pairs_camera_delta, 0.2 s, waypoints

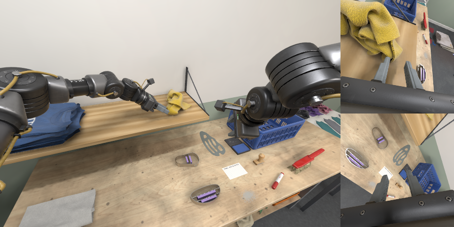R 219 49 493, 1 35 94, 10 -93 35, 41. L -26 -19 693, 76 39 52, 34 44 -83, 34. Base. Head 6 34. Camera 907, 0 -82 -57

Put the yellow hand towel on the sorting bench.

R: position x=+0 y=+0 z=+0 rotation rx=+0.4 ry=+0.2 rz=-0.2 | L: position x=+8 y=+4 z=+4 rotation rx=+0.1 ry=+0.0 rz=+0.0 | base forward=+0 left=+0 turn_left=+0.1 | head pan=-0.2 tilt=-0.1
